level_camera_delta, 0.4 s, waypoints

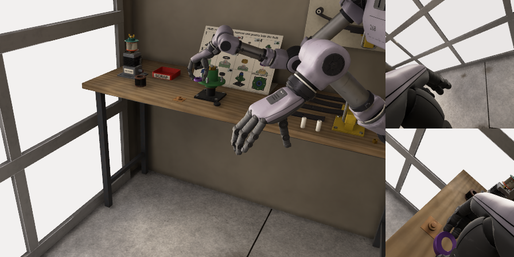R 45 528 1589, 0 100 0, -94 0 33, 33, tips 14 22 124, 23 70 125, 5 70 125, -12 41 59, -27 39 53. L 171 390 726, 0 100 0, 99 0 11, 96, tips 15 12 123, 26 -105 124, 5 -106 125, -16 -106 122, -40 -102 103. Base. Camera 644, 2 44 90, 100 -4 0

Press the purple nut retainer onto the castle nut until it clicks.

R540438542500487500485t501508499i499495499m500497499r500501500l500501499 L500500500 B500500500
